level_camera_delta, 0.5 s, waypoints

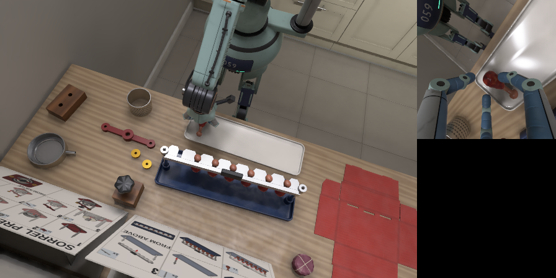R 57 855 527, 9 92 37, -22 38 -90, 48, tips 0 -31 146, 28 16 146, -28 16 146. Base. Camera 910, 8 89 45, 100 -9 0

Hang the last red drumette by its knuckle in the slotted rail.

R500528500500501500500t500501500i500500500m499500500 B501500500
